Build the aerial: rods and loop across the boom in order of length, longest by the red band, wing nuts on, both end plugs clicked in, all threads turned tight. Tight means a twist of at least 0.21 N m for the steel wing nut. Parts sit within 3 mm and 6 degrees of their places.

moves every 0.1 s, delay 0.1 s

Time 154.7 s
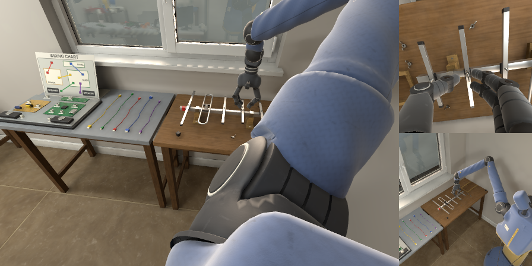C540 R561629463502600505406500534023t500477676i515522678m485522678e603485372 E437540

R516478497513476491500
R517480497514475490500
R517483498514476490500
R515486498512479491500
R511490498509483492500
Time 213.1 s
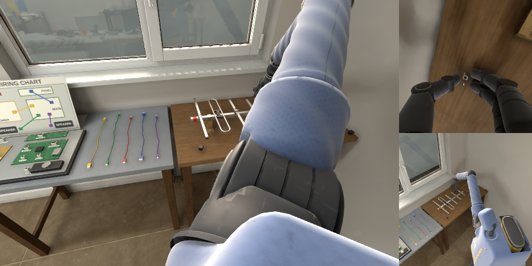C540 R597657517488597521546524415017t500479677i515518678m485519678e585512399 E437540

Rt500505500i500495500m500496500
Rt500505500i500496500m500496500
Rt500505500i500496500m500496500
Rt500505500i500496500m500496500
Rt500505500i500496501m500497501
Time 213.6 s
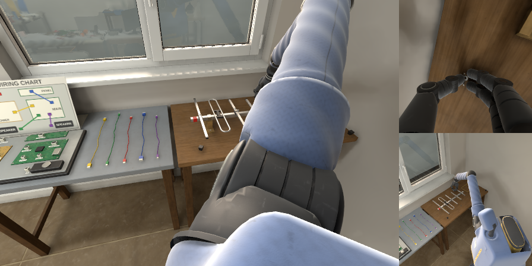C540 R597657517488597521546524415002t500487677i515512677m485512677e585513399 E437540

Rt500504500i500496501m500496501
Rt500500499i500501500m500496500
Rt500504498i500497499m500498499
Rt500509496i500494497m500496497
Rt500513494i500491496m500494496
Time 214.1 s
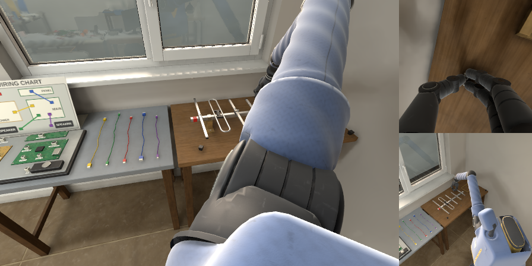C540 R597657517488597522546525415000t500489676i515509678m485509678e585513399 E437540

hold
R500497499t500510495m500492497
R500494499t500510496
R500488498
R500481497
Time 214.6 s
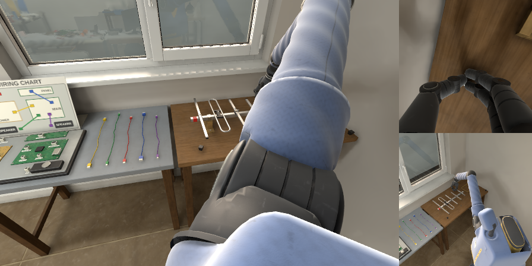C540 R597656517488597522546525415000t500492676i515509678m485509677e585512399 E437540

R498472495
R495464493
R491458489
R485456483
R478457478
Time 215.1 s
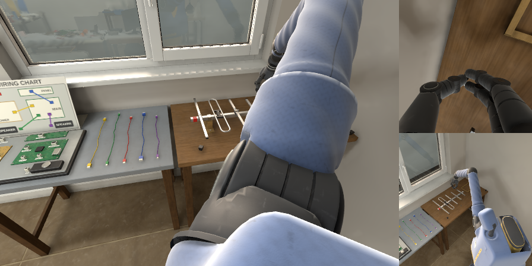C540 R594640514489597522546525415000t500492676i515509678m485509678e584499394 E437540

R471462472499499500500
R466471467
R462478464499499501500
R459485461499499501500
R457490460
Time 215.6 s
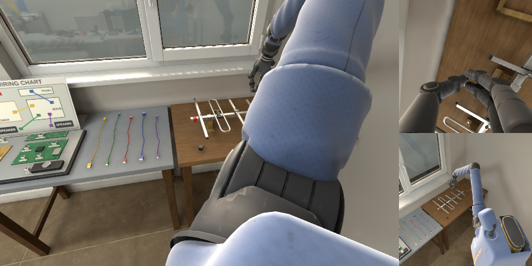C540 R577624498488597522546525415000t500492676i515509678m485509677e581477382 E437540

R456493459499499500500
R456496459
R456497458499498501500
R456498459
R458498459
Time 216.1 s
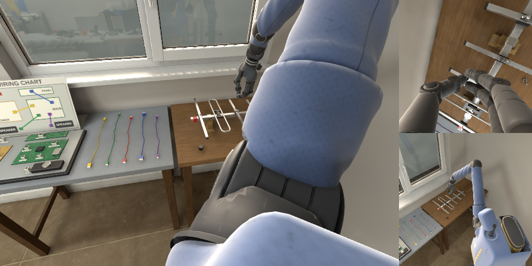C540 R553622476488597522548525416000t500492676i515509678m485509678e577463373 E437540

R458498460
R461499463499499500500e491493497
R465500467e491495499
R471502473500499501500e494499502
R478502480500499501500
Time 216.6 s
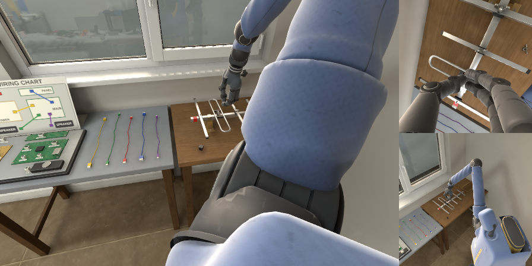C539 R532622457488597521549524416000t500492676i515509678m485509678e573456368 E437540

R484503486
R490504491
R495503495
R498501498
hold
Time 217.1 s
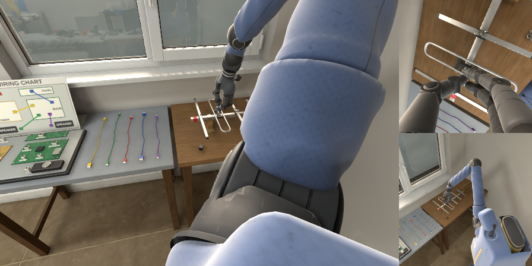C540 R526624452487597521550524417000t500492676i515509678m485509678e571455368 E437540

hold
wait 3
Rt500509496i500491496m500492496
hold
hold
R501500499
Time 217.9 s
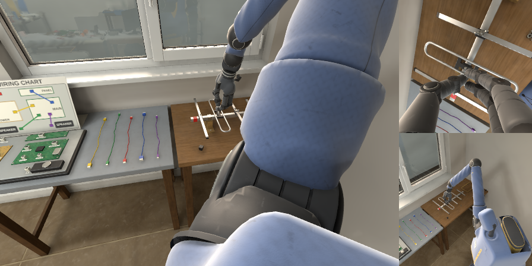C539 R526625452487597521550524417000t500492676i515509678m485509677e571456369 E437540

R501501501
R501502502500501500500
R501502502501502500500
R502502502
R502502503
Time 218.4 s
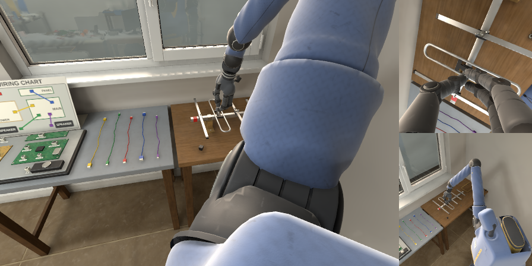C540 R526626454488597522548525416000t500492676i515509678m485509677e572457370 E437540

R502503503
R501503502
R501502502
R501502502
R501503501
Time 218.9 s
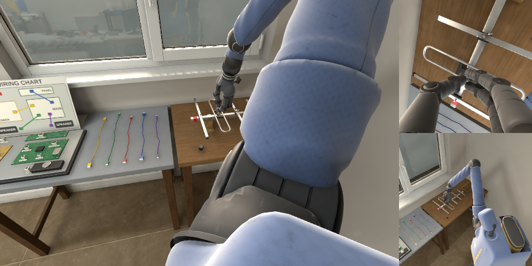C540 R527628456488597522548525416000t500492676i515509678m485509677e572459372 E437540

R501503499
R501502498
R500502498
R500502499
R500502499
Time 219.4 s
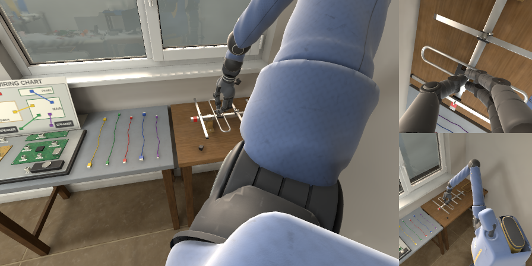C539 R527631456488597522548525416000t500492676i515509678m485509677e572460373 E437540

R501502499
R501501499
R501501498
R500502498
R500501499
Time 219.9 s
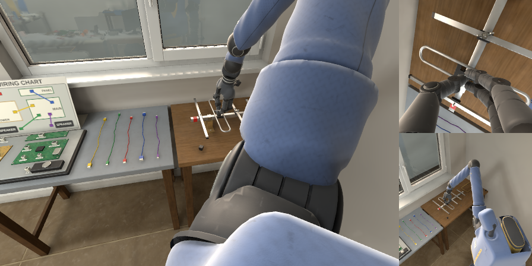C539 R527632456488597522548525416000t500492676i515508678m485509677e572462374 E437540

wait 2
R501498498
hold
R501498499499500500500t500505498i500494498m500496499
R501497499496500498500t500501500i500499500m500499500
R500496500493500496500t500499500i500501500m500501500
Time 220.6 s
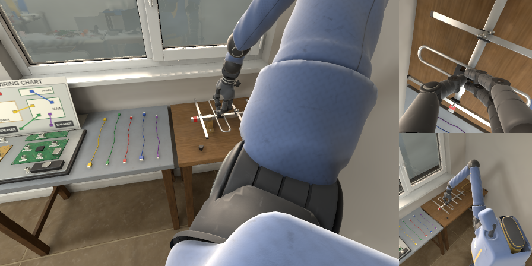C540 R527633456488597520548524416000t500491676i515508677m485508677e572462375 E437540

R499496500490500494500t500498500i500503500m500503500
R499496501489500494500t500497499i500504500m500504500
R499496501488500494500t500495499i500506500m500506500
R499497501488500493500t500485499i500514500m500514500
R499498501490500494500t500485501i500514501m500514501
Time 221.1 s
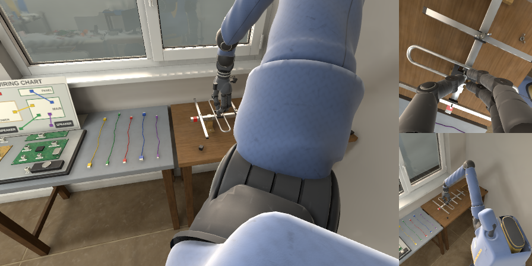C540 R527632456498600501550502413005t500485676i515513677m485513677e561463380 E437540

R499498501493500496500
R500498500496500498500
Ri500502500
hold
hold
R510499496500501500500i500501500
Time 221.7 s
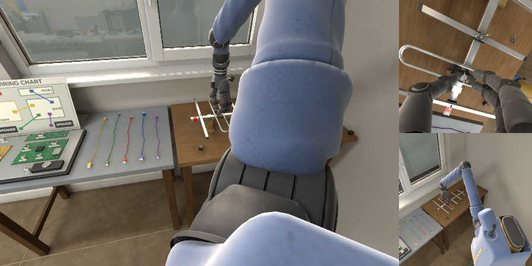C540 R527632457504600492549491413031t500472677i515526678m485526678e553465385 E437540

R518500494501502499500
R520500490501502500500
R515499487500502500500
R510498483500502500500
R503498480500502500500t500503499e502498497
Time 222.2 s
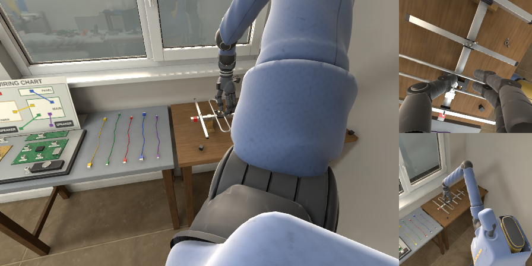C540 R534632453504600493547492412034t500470677i515526678m485526678e557463382 E437540

R495498480500502500500
R488498483500502500500
R483499490500502500500t500503499
R481499497499502500500
R482499505499502500500
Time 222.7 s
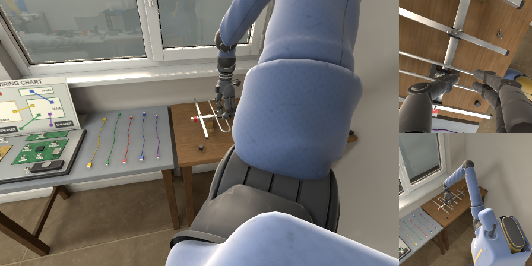C539 R531632445504600493543492410030t500474676i515527678m485526678e558461380 E437540

R485499511500502500500t500497500
R492499516500502500500t500496501
R499499518500502500500t500495501
R507499516500502500500t500494502
R513498513501502500500t500493502
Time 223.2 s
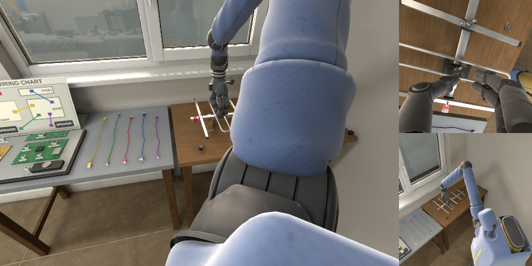C540 R525632451504600492539491409028t500476675i515527678m485526678e555464384 E437540

R517498506501503500500
R520498499t500497501
R518499490500502500500
R513498485500503500500t500502500
R505498481t500504499
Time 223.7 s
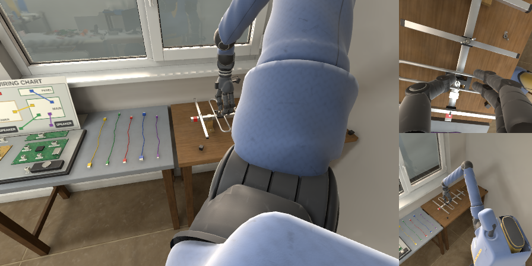C540 R532632454503600492536491407037t500467678i515527678m485526678e559465383 E437540

R499499479500502500500t500505499
R491499482500502500500t500506499e499500500
R485498486500502500500t500506499
R481498494500502500500
R481499501500502500500t500502499
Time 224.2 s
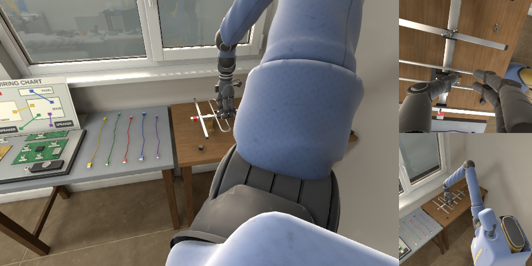C540 R530632445503600492532492405032t500472677i515527678m485526678e560462380 E437540

R484499509500502500500
R489499515500502500500t500498500
R496499517500502500500t500496501
R503499517500502500500t500495502
R510498514500502501500t500493502
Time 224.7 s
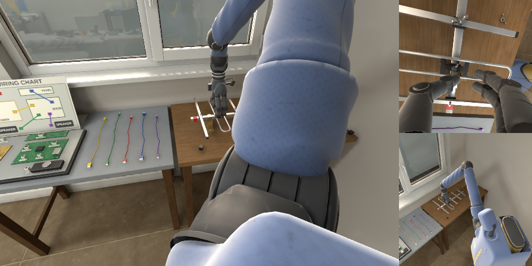C540 R524632450503600492528491404027t500477675i515527678m485526678e558465384 E437540

R516498510500502501500t500493502
R519498502500503500500t500494501
R519499494t500497501
R515498487501502500500
R510498483501503500500t500502500
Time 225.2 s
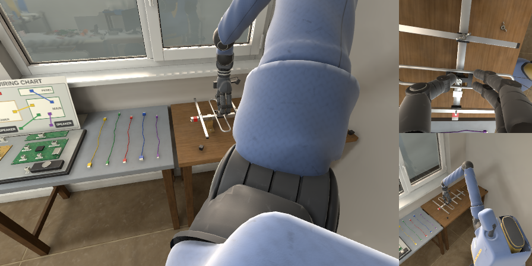C540 R530633454502600491524491403036t500468677i515527678m485526678e561466383 E437540

R502498480t500504499
R495499481500502499500t500505499e499499500
R488499484499502500500t500506498e495501503
R483498490499502500500t500506498e495504506
R481498497500502500500t500505499e495507509
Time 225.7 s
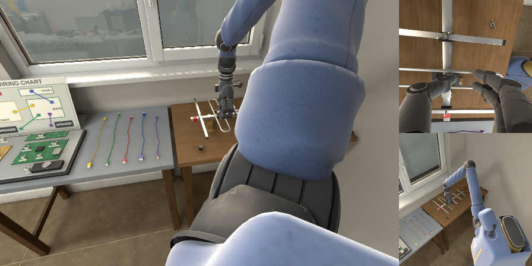C540 R531633446502600492519492402034t500470677i515527678m485526678e563463380 E437540

R481499505500502500500
R486499512500502500500
R492499517500502500500t500497501
R500499518500502501500t500495501
R507499516500502501500t500494501
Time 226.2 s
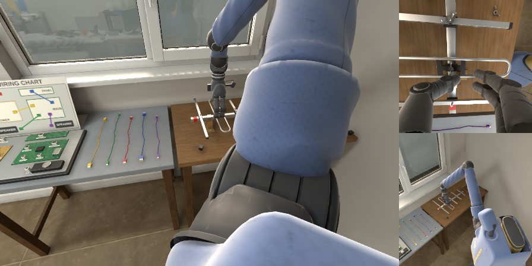C539 R523633449502600491515491402026t500477675i515527678m485526678e560466384 E437540

R514499512501502500500t500493502
R518498506501502500500t500494502
R519498498500503500500t500495501
R518498490500503500500
R513498484500502500500
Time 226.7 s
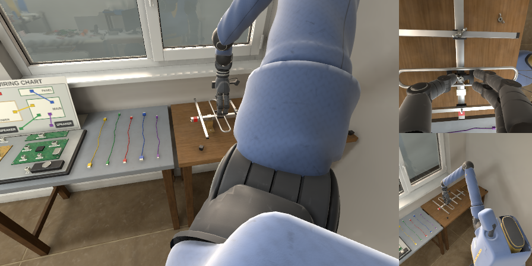C540 R529633454501600491511491401035t500469677i515527678m485526678e563468384 E437540

R506498481500502500500t500503500
R497499480500502499500t500505499
R491499483500502499500t500506499
R485498488500502500500t500506499
R481498494500502500500t500505499
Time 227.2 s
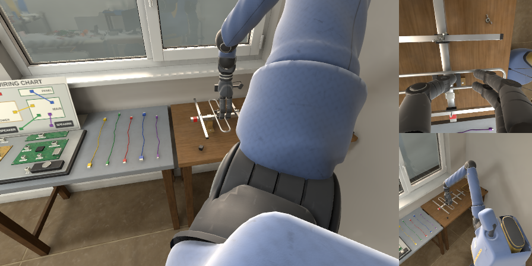C540 R530633446501600492507491401035t500469677i515527678m485526678e566465381 E437540

R481498501500502500500e491508510
R483499509500502501500t500501500e490510512
R489499515500502501500e493512512
R496499518500502500500t500497501
R504499517500502500500t500495501
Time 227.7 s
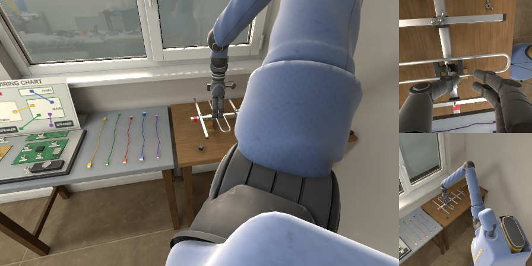C539 R522633448501600492503492400027t500477676i515527678m485526678e563467384 E437540

R511499514500502500500t500494501
R517499508500502500500t500494501
R519498501501503500500t500495501
R518498493501503500500t500496501
R513498489501502500500t500499500i500495500m500496500
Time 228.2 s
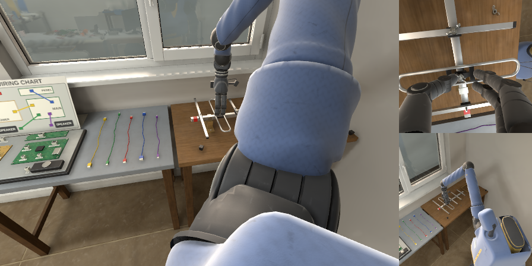C540 R527633454500600491499491400033t500471677i515527678m485526678e564469384 E437540

R501498499505501500500i500494500
R491498512508501500500m500495500
R491498511506500500500t500504499i500498499m500499500
R497499504t500513496i500492497m500492497
R500499499501500500500t500503500i500499500m500498500
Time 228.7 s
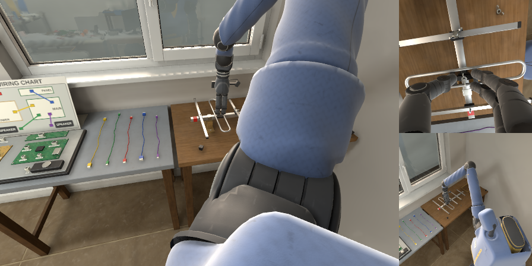C540 R527633457500600499497499400029t500470677i515521678m485521678e567468383 E437540

Rt500503501i500500501
Rt500501502
Rt500503501i500498501m500498501
R500498500t500505500i500497500
R501498500501500500500t500504499i500497499m500498499
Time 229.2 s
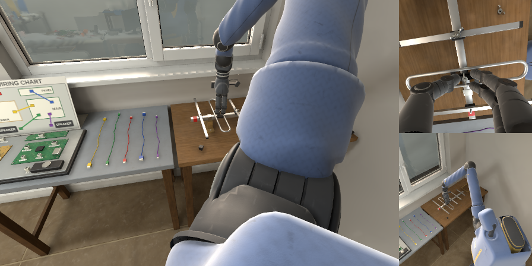C540 R527633457500600500497500400019t500478677i515519678m485519678e567468383 E437540

Rt500512496i500491497m500491497
R501498499t500505500i500495500m500495500
hold
Rt500500502i500498501m500503501
Rt500503501i500496500m500503500
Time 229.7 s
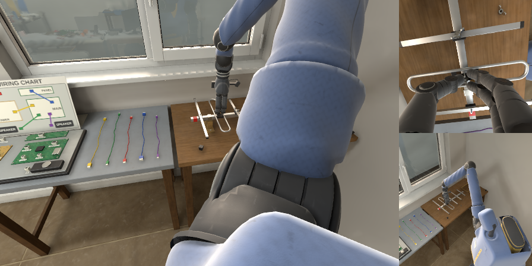C540 R528633457500600501497501400005t500486676i515512678m485514678e567468383 E437540

Rt500504500i500495500
Rt500505500
Rt500508497i500495498m500493498
R500498498500507500500t500516491i500489494m500485494
R501499498500515500500t500524486i500482490m500480491
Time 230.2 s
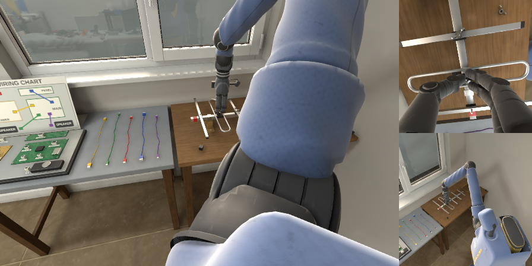C540 R528633457500600501497501400000t500489677i515508678m485516678e567468383 E437540

R501498498500518500500t500524485i500482490m500481491
R501498498500519500500t500523488m500482493e506508504
R500498498500520500500t500522488i500482491m500483493
R500497498500520500500t500524487i500480490m500481492
R500498498500519500500t500524486
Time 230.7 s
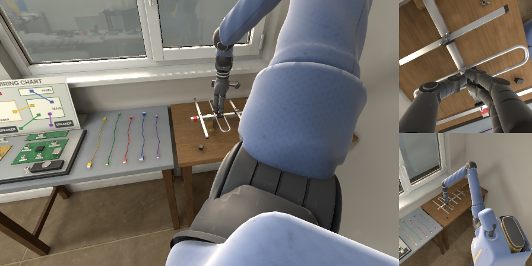C540 R528633457500600501469501405000t500492675i515507677m485512677e571471383 E437540

R500498498500519500500
R500497498500519500500
R500498498500520500500
R500498498500520500500
R500498498500520500500
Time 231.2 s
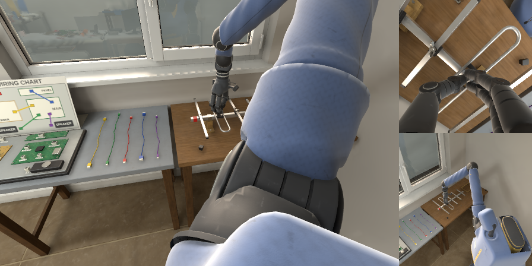C540 R527633456501600500435501424000t500492675i515507677m485513677e576474383 E437540

R500498498500520500500
R500498498500519500500
R500498498500515500500
R500498498500510500500m500479490
R500498498500508500500e499505504
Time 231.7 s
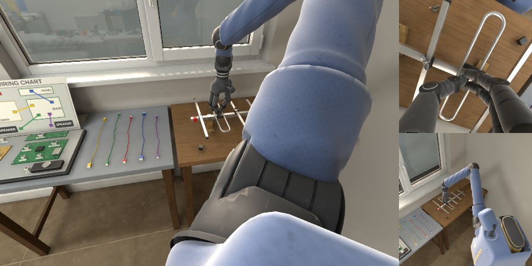C540 R527633456501600500414501450000t500491675i515506677m485514678e580478384 E437540

R500498498500508500500
R500498498500507500500
R500498498500507500500i500482491
hold
R500498499500503500500
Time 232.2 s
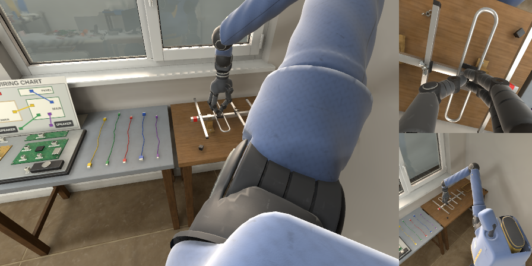C540 R527633456501600500408501461000t500491675i515505677m485514678e581478384 E437540

hold
hold
Rt500515493i500490495m500486494
Rt500503499i500498499m500497499
Rt500499500i500501500m500501500
Rt500498500i500502500m500502500
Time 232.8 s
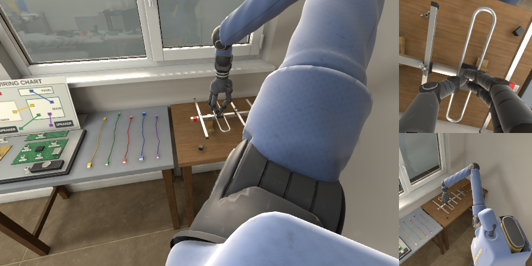C540 R527633456501600500407501462000t500490676i515506677m485515678e581479384 E437540

Rt500497499i500504500m500503500
Rt500494499i500509500m500506499
R501498498t500489500i500512501m500508500
Rt500491501i500510501m500505500
Rt500495501m500500501
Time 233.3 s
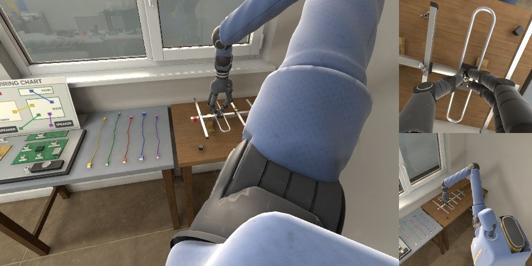C540 R527633456501600500407501463013t500482675i515515677m485521678e581479384 E437540

hold
Rm500498500
Ri500501500
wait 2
R501496498500499500500
R502494498501498500500
R504491496503496499500
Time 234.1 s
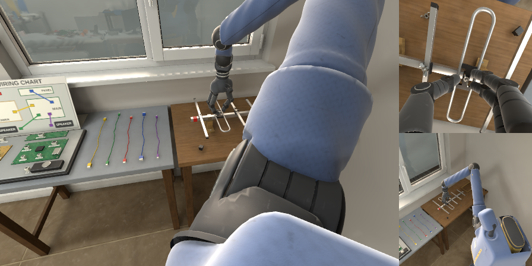C540 R527633456501600500407501463021t500477676i515521678m485521678e581478384 E437540

R506489494505493499500
R510486492508488498500
R514485490511484496500
R518487487514479494500
R521490485515474493500
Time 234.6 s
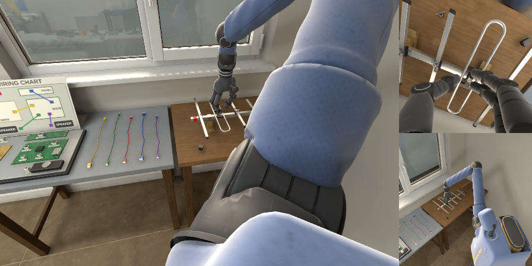C540 R532628453503599512415509447021t500477676i515521678m485521678e583470376 E437540

R524493484514471491500
R526495483512470489500e503482480
R527497483508469488500e501485483
R528498483504469487500e502488485
R528501483501468486500e502492488
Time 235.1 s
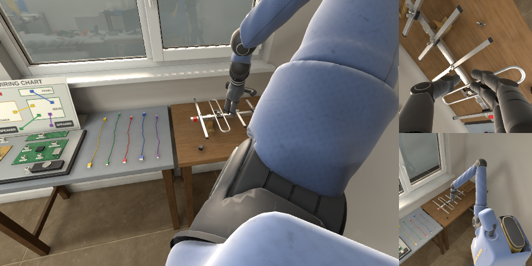C539 R544625447506593537458536417021t500477676i515521678m485521678e585458363 E437540

R529502484499467486500e503494489
R529507484496467488500e507498491
R529511484494467491500e511502493
R529517484493467495500e517508496
R529521485492467498500e519513501
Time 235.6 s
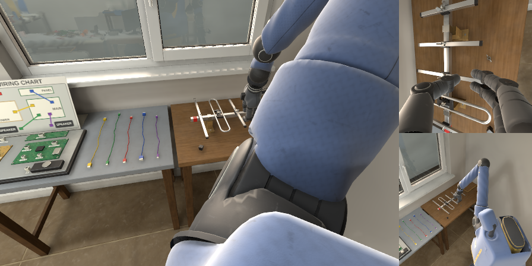C539 R560628438504593537521535409021t500477676i515521678m485521678e587454356 E437540

R526524487492469501500
R523526489492473503500
R517524492494478504500
R512522494495483503500
R507516496497490502500
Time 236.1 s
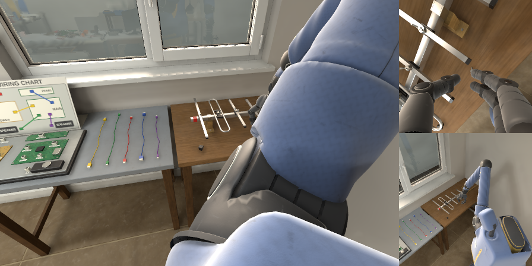C539 R572642432486597521565525428021t500477676i515521678m485521678e596462357 E437540

R504511497499495501500
R501506499
R500503499500499500500
hold
hold
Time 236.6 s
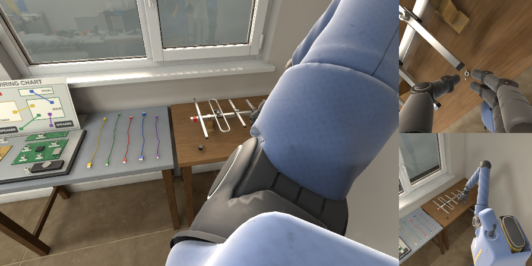C539 R574648431482597517572525435021t500477676i515521678m485521678e597466361 E437540

hold
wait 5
R498506498499502500500
R497514498499503500500
R497516500
R498513501
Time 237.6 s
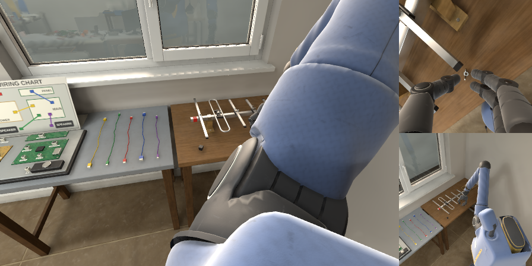C539 R574651431482597516571524433021t500477676i515521678m485521678e598469364 E437540

R498509500
R498506500t500504500i500496500m500496500
R499503500i500495500m500495500
R499502500t500505500m500495500
Rt500502500i500499500m500499500
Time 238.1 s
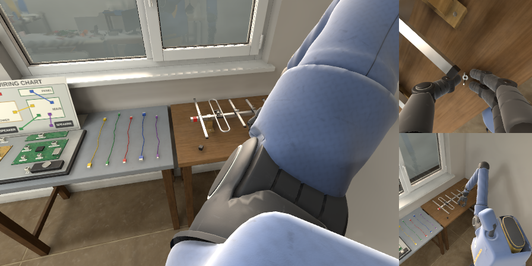C539 R573656431482597516570524433017t500479676i515519678m485519678e598473367 E437540

Rt500506498i500497499m500497499
R499501500t500507498i500495499m500495499
Rt500509496i500493498m500493498
Rt500508497i500494498m500494498
Rt500506498i500495499m500495499
